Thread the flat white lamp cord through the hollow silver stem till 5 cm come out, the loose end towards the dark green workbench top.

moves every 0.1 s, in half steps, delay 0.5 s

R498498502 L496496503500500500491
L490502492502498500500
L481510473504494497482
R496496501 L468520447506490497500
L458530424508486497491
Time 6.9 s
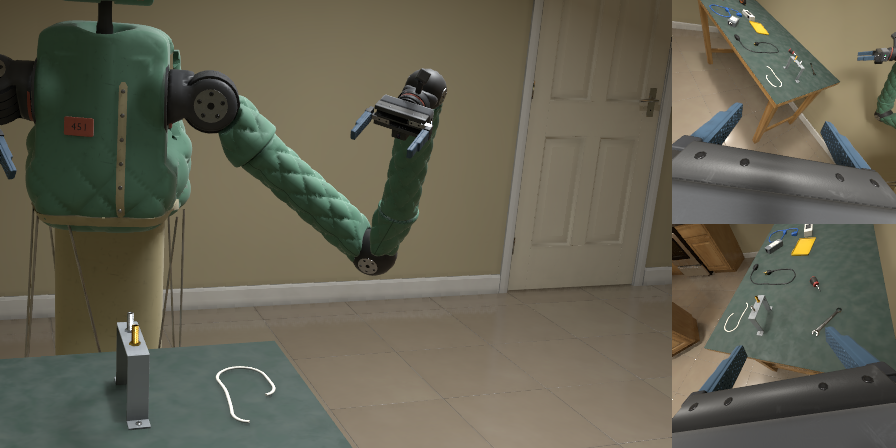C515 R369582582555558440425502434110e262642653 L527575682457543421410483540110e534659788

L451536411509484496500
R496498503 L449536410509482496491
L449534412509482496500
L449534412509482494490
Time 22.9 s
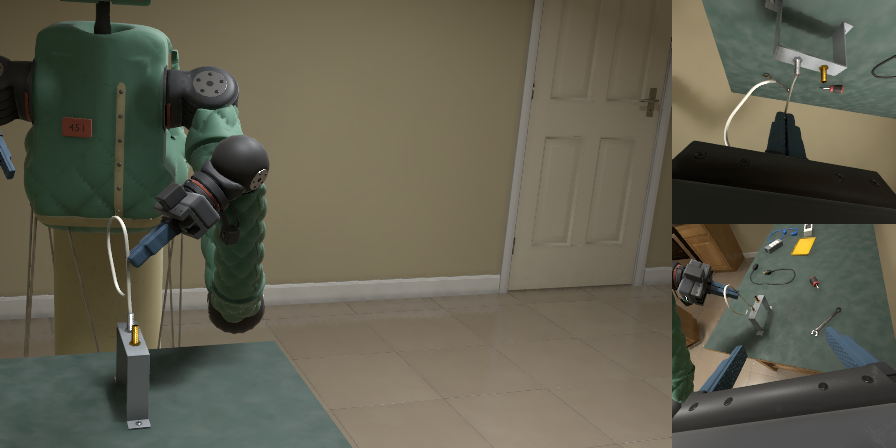C515 R369582581555558440425502434110e262641653 L434603559436561453551488415001e461657675

L511526492514500508500e526490499
L506534499505500503500
L502536502498500498500
L500538502493500497500
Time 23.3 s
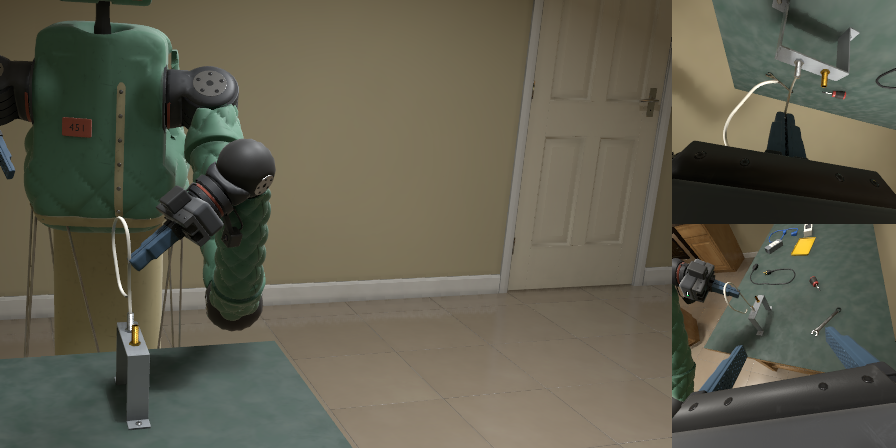C515 R369582581555558440425502434110e262641653 L435605557431561461551502414001e461654673

L500536502493500497500
L502532502493500497500
L502520502493498495500
L500510502491500494500
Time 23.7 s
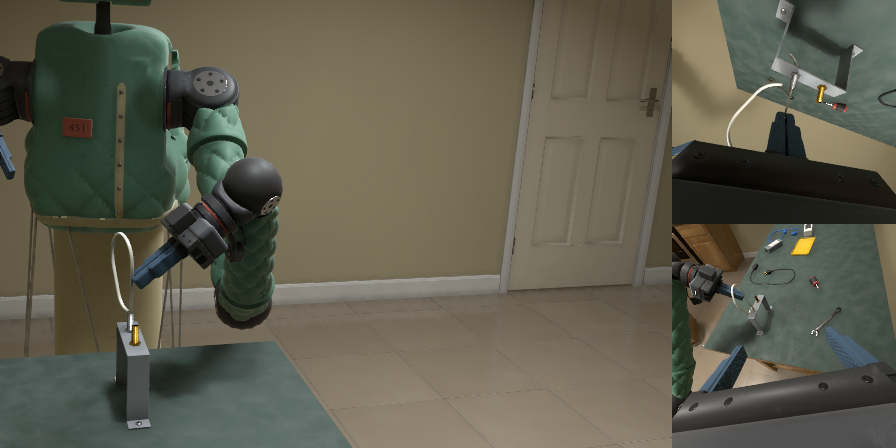C515 R369582581555558440425502434110e262641653 L436612555430562464551508414001e465655675

L499500504486500492500
L501496504480500489500
L501496504473500485500e501516516
L501496504470500483500
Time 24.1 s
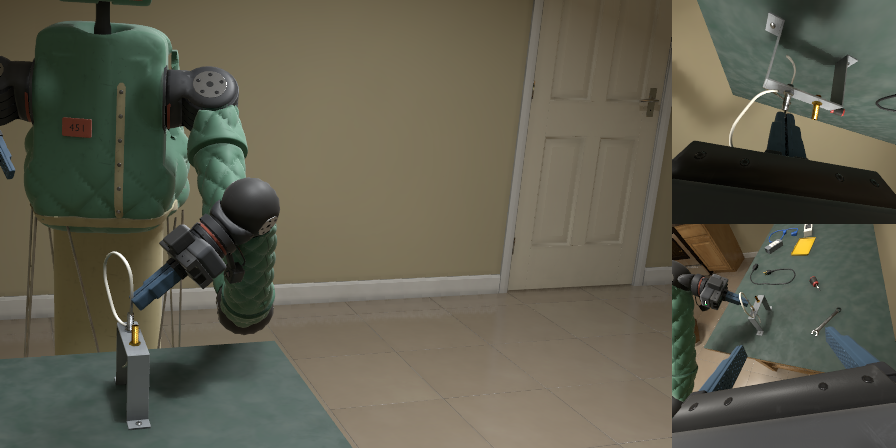C515 R369582581555558440425502434110e262641653 L436619555432562461551503414001e466659678

L499498504469500483500
L501498504469500483500
L501500504469500483500
L501498504470500483500
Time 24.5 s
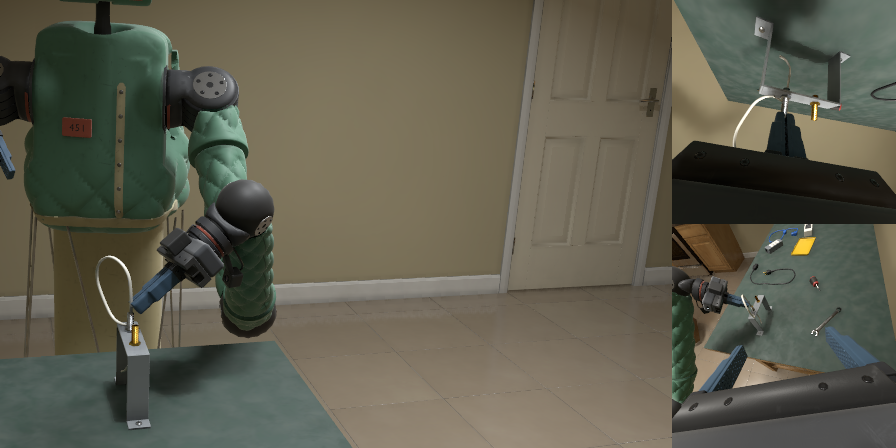C515 R369582582555558440425502434110e262641653 L436619555438561451550483415001e467662682

L499498504470500483500
L501498504468500481500
L501498504469500483500
L501500504470500483500
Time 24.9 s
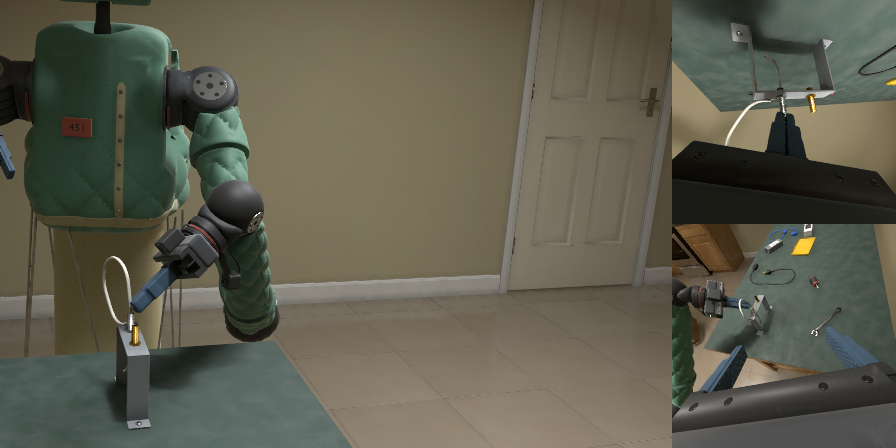C515 R369582582555558440425502434110e262641653 L436620556444556439547461421001e469667688

L498500502470500483500
L498498502470500483500
L501498504469500483500
L501500504469500483500
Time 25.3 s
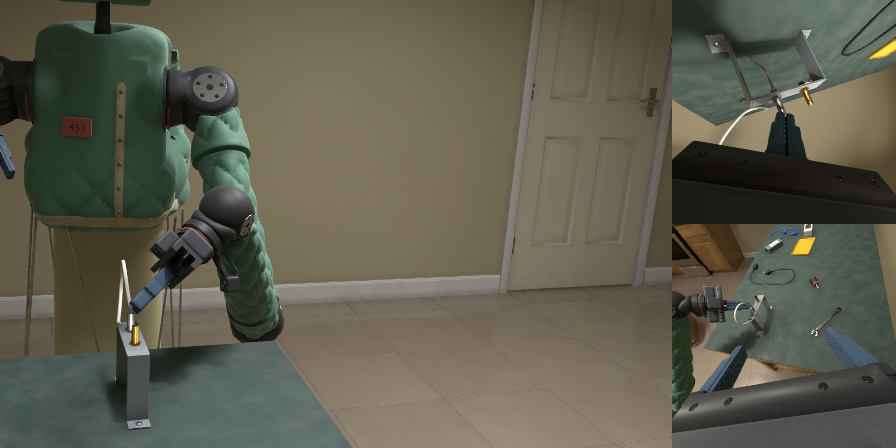C515 R369582582555558440425502434110e262641653 L436620556451547426540437433001e471672694

L501500504471498485500
L500500502477500486500
L500500502482500489500
hold
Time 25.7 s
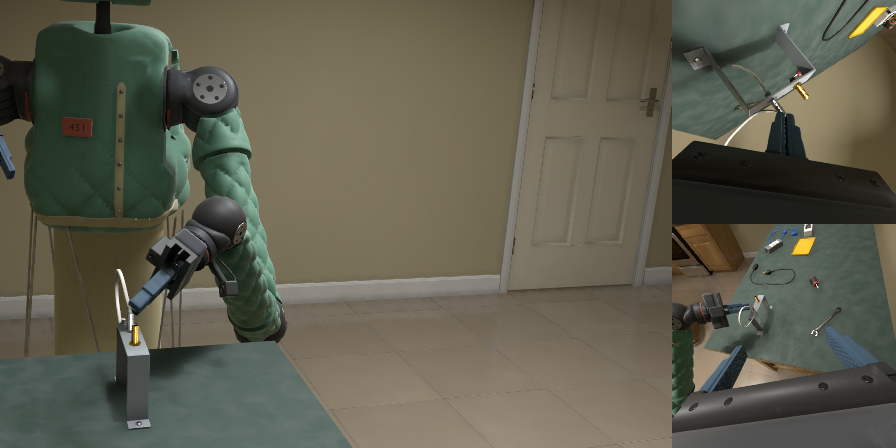C515 R369582582555558440425502434110e262641653 L435620556456537418531421447001e472676700

hold
L500498502
hold
L500498502500500500513
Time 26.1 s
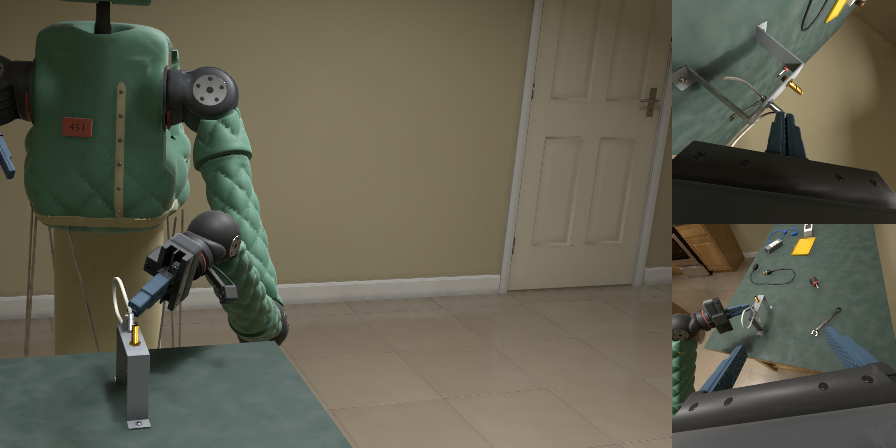C515 R369582582555558440425502434110e262641653 L435620556460527412523410462001e473679706

hold
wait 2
L503496506
L507492515
L513488528
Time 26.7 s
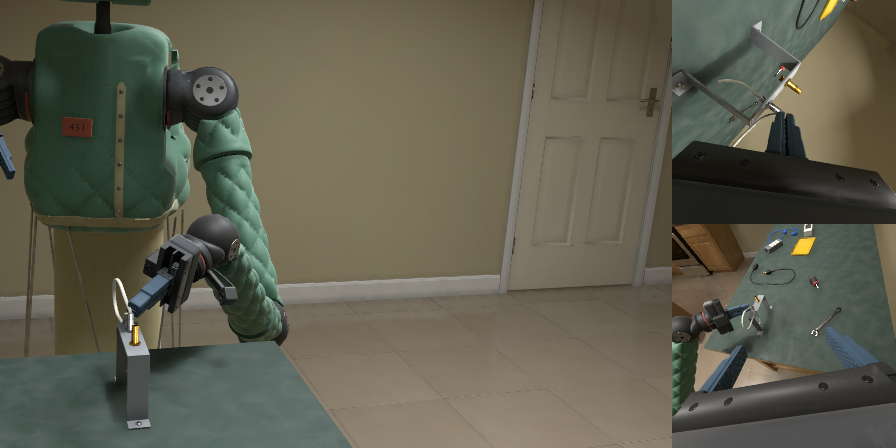C515 R369582582555558440425502434110e262641653 L435620556460525412522409464013e473680706

L520482543
L524476555
L531462570
L534450577
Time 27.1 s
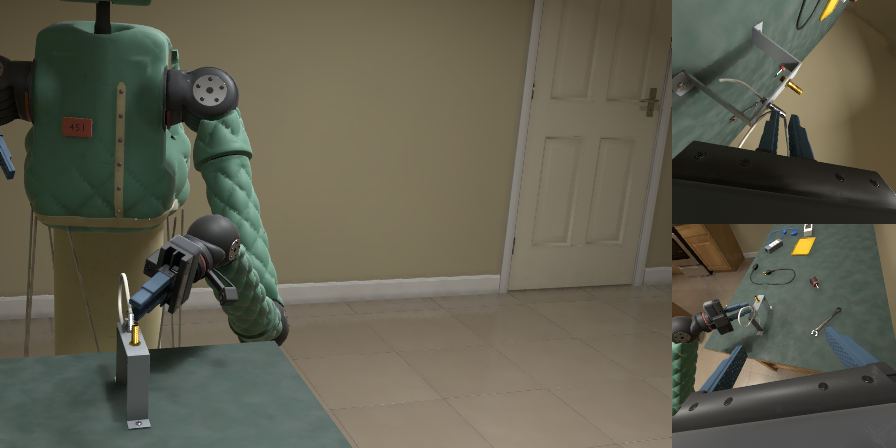C515 R369582581555558440425502434110e262641653 L436620557460526412522410464014e473680707

L537440579
L534440573
L527448560
L520462543
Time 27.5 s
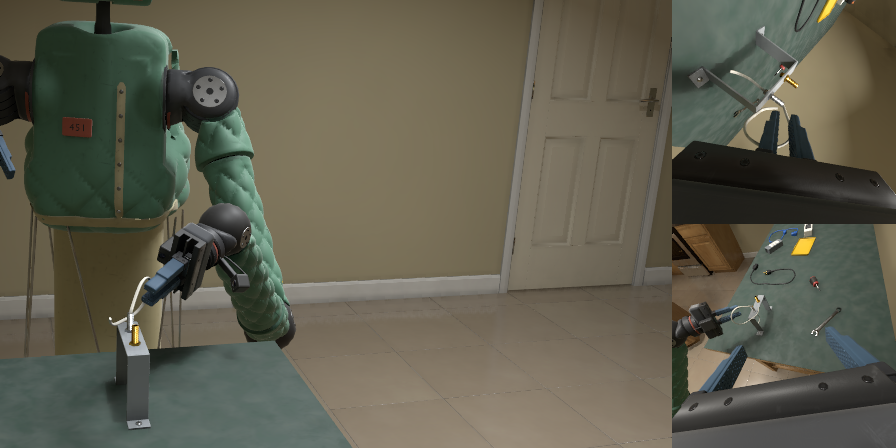C515 R369582582555558440425502434110e262641653 L442614571460525412523410464014e478682713

L508480523
hold
L500496502
hold
